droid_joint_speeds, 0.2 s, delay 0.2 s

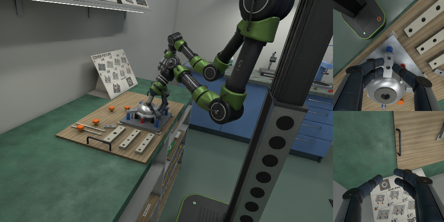R joints 22 18 102 -23 -92 -105, 593 -435 203, 38 14 -92, 7 98 18, 24, tips 0 -21 145, 12 20 147, -12 20 147. L joints -35 0 110 -40 -99 -110, 441 57 113, 0 0 -100, 70 71 0, 16, tips 0 16 144, 12 -17 146, -12 -17 146. Torso joints 748. Base. Camera 142 983 560, 23 -88 -41, -94 -31 12

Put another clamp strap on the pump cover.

[0.00, 0.00, 0.00, 0.00, 0.00, 0.00, 0.81, 0.000, 0.000, 0.000, 0.000, 0.000, 0.000, 0.000, 0.000, 0.000, 0.01, -0.01, -0.03, 0.01, 0.04, 0.03, 0.99, 0.000, 0.000, 0.000, 0.000, 0.000, 0.000, 0.000, 0.000, 0.000, 0.000, 0.000, 0.000, 0.00]
